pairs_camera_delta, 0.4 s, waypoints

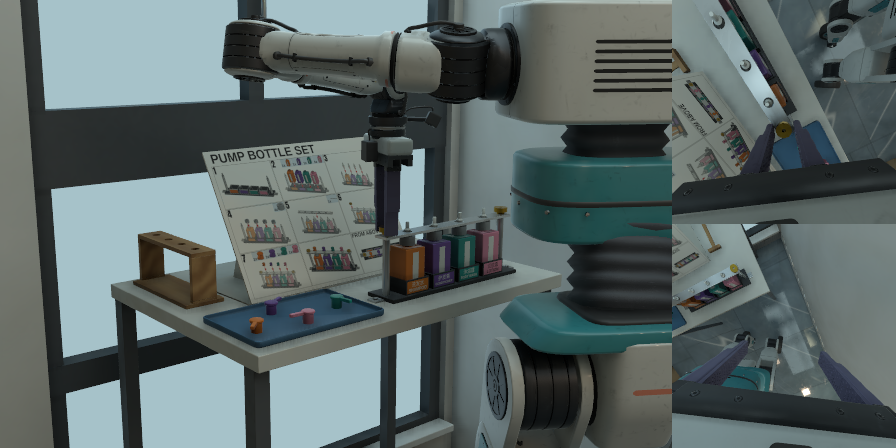R 575 -282 1541, 0 98 21, 99 -3 12, 128. L 92 5 1564, 0 98 20, 30 19 -93, 35. Base. Camera 465, 0 -98 -21

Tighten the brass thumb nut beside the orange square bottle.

R: position x=+0 y=+0 z=+0 | L: position x=+0 y=+0 z=+0 rotation rx=+0.1 ry=-51.8 rz=-10.8
